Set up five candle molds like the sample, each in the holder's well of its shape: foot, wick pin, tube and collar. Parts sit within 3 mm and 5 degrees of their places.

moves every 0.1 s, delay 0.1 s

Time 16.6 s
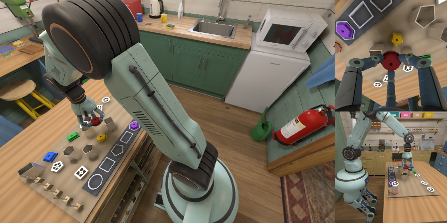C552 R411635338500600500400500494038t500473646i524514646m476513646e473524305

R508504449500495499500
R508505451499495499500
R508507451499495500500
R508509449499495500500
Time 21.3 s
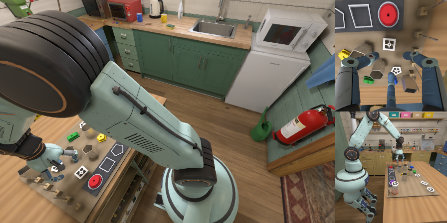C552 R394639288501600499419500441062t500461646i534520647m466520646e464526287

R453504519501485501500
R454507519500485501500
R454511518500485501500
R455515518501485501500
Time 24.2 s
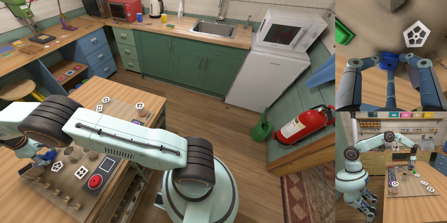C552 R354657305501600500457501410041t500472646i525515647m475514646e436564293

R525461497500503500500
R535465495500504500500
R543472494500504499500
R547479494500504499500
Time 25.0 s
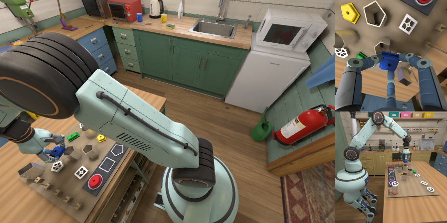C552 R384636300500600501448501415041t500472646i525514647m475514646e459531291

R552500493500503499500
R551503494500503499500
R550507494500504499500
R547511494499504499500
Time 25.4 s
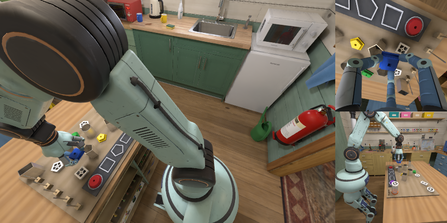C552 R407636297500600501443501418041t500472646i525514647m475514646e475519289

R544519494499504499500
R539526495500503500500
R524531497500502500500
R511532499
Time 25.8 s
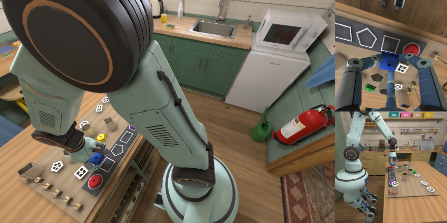C552 R426644295500600500439500421041t500472646i525514647m475514646e483515288

R503528500500501499500
R500519500
R500510499
R500503500
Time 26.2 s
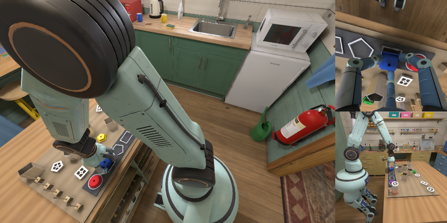C552 R429655295501600500437501422041t500472646i525514647m475514646e476519289

hold
R500500500
hold
R500502499501501500500
R501504499501502501500
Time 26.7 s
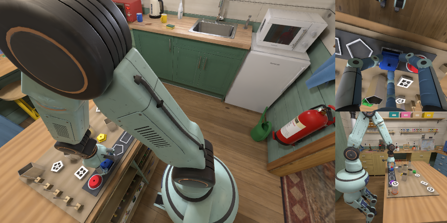C552 R429656295501600500437501422041t500472646i525514647m475514646e475520290

R501505499500502501500
R500505500
R500506501
R500506500
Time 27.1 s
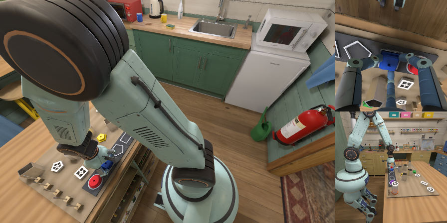C552 R430658294500600501436500423041t500472646i525514647m475514646e473520290

R500504500
R500500500
hold
R500500500
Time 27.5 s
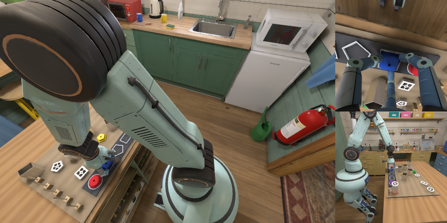C552 R429659294500600501436500423041t500472646i525514647m475514646e472521290

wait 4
R500499500t500506498i489494495m509495496
Rt500499500i498499498m502499499
R500497500t500495501i504502499m496503500
R500491500t500494501i505503500m495503501
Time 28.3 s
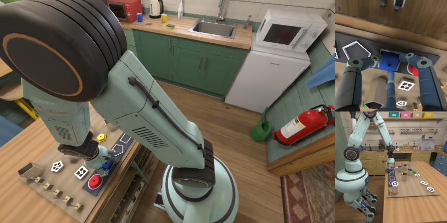C552 R430659294500600501436500423042t500470646i525515647m475514646e473521290

R499483501500502500500i505503500m494504500
R494473504500507500500m497502500
R487465508500512500500i501500500
R478465513500516500500
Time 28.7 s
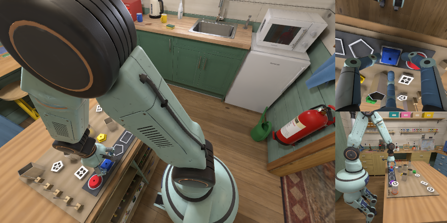C552 R428652295500600501432500426053t500466647i530517646m470517646e478518289

R471471517500518499500m501500500
R465476521500519499500
R463483522500518500500
R461488523500518500500
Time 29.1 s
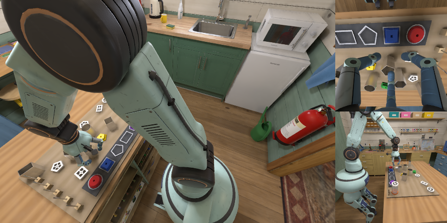C552 R415638303501600501414501450053t500465647i530517646m470518646e477518291

R461491524500518500500
R460494524500519501500
R459497525500519501500
R459501525500518500500
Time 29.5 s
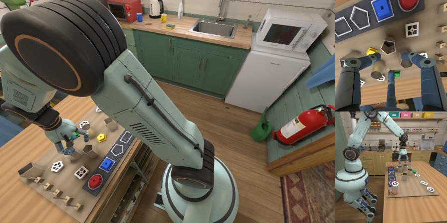C552 R399634312501600500404501472053t500465647i530517646m470518646e469524295

R460504525500518500500
R460507524501519501500
R462511523501519501500
R465518521500518501500
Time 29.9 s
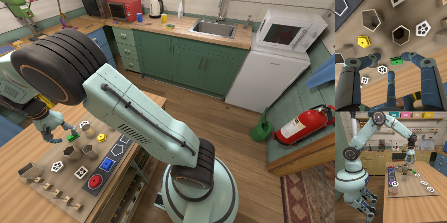C552 R380636324502600500400502504053t500465647i530517646m470518646e453540302

R468525519500517501500
R479531513501512501500
R490534506501506501500
R496528502500502501500
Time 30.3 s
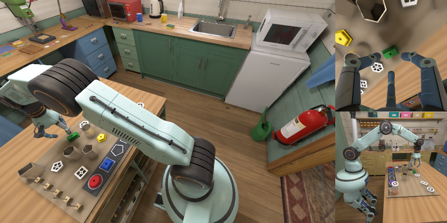C552 R368648331502600500403502525053t500465647i530517646m470518646e444554306

R499520500
R500511500
hold
hold
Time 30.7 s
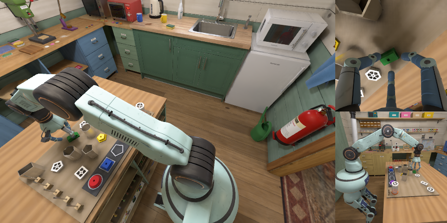C552 R368655332501600500403501526053t500465647i530517646m470518646e442557306

hold
R501509500t500505500i496498500m504497500
R501517501500501500500
R500517501t500502500i499500500m501499500
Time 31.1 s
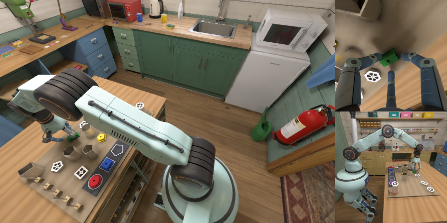C552 R368659332501600500404501526047t500469647i528516646m473516646e441558307

R500511500t500504499i495497499m505497499
Rt500501500i499500500m501500500
R500502500t500504499i495497499m505497499
Rt500499500i500500501m499500500
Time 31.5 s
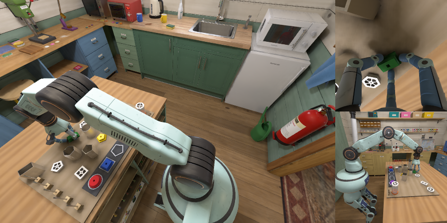C552 R368662332501600500404501527041t500471646i525514646m476514646e441560307

R500500500t500499500
Rt500504501i497498501m503498501
Rt500504501i496497500m503498501
R500500500500499500500t500505500i495497499m504498500
Rt500505500i495498500m505498500
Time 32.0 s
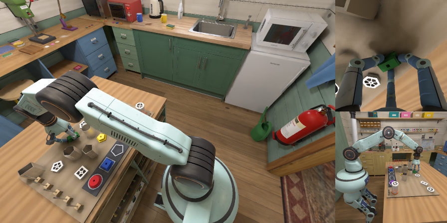C552 R368662332501600500404501527035t500475647i522512647m478513647e441560307

Rt500506498i494497498m507497498
Rt500510496i488493495m512493495
R500500500t500513494i484490491m517489491
R500493500i485491492
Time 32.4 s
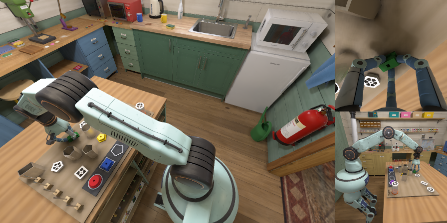C552 R368662332501600500403501526029t500478647i519511646m480513647e441560307

R500484500t500508496i490494495m511492494
R500470500
R501459500i496498498
R506459499500499500500t500508497m507492496
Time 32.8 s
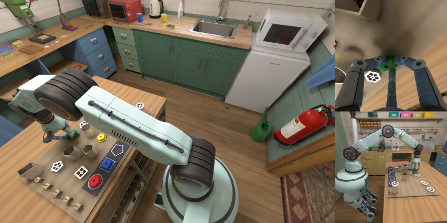C552 R368655332501600500403501526023t500478646i513507644m483513646e443556306

R513463499500498500500
R527471499500496500500t500509496i494498497m509491495
R540477500500494500500t500511496i493497497m510490494
R548485500500494499500t500512495i491496496m512489493
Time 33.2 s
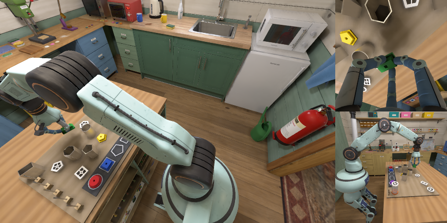C552 R376638331500600500402500521023t500478646i513507643m483513646e454539304

R552491499500493499500
R552497499500493499500i492496496
R553501499499493499500
R552504499499493499500
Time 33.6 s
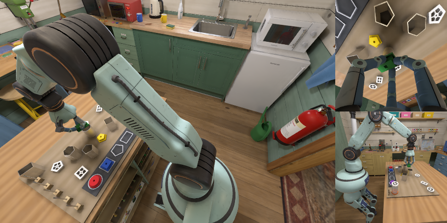C552 R396635331500600501401500513022t500478646i513507644m483513646e466528302

R552507499500494499500
R552511499500494499500
R551514499500493500500
R550518499500493499500
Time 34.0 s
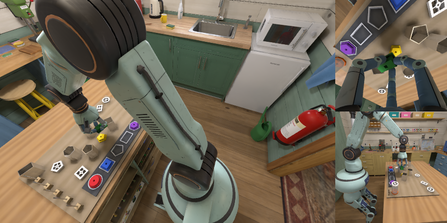C552 R419638331500600500400500503022t500478646i513507644m483513646e478520300

R546521499500493499500
R539527499500494499500
R531531500500495499500
R519527500500496499500
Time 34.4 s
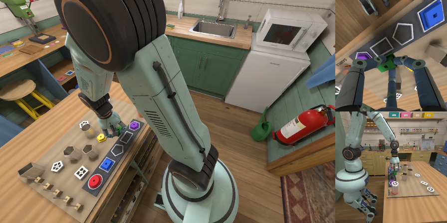C552 R441649330500600500400500491022t500478646i513507644m483513646e483517302

R508519500m511488493
R503510500
R501503500
hold
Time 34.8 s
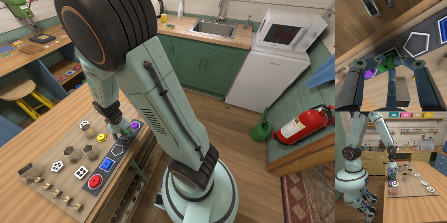C552 R445656330501600499401501489022t500478646i513507643m483512646e481519304

hold
R499500500
R499501498501500500500
R498503497501501501500
R498504496501501501500
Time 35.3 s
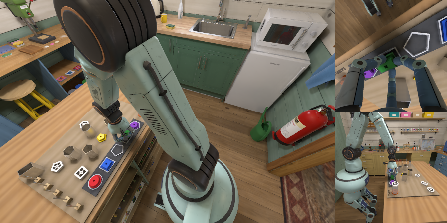C552 R444656329501600500401501489022t500478646i513507643m483512646e481519303

R499504496
R499505498
R500506500
R500506500
